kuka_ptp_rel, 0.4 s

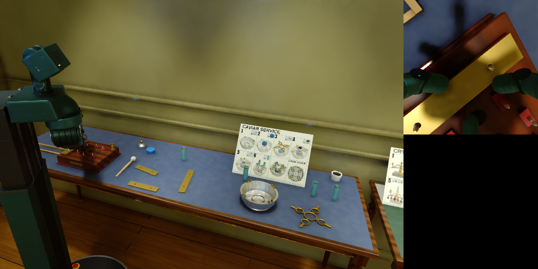R joints -100 53 54 28 -84 102, -52 616 87, 15 27 -95, 99 -10 12, 53, tips 0 -35 140, 30 17 140, -31 18 140. Torso joints 594. Base. Camera 408 -1104 956, 18 88 -44, 98 -19 3

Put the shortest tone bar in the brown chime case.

PTP_REL {A1 4.26, A2 -2.02, A3 11.00, A4 1.96, A5 -8.04, A6 10.98}
GRIP(55.4)
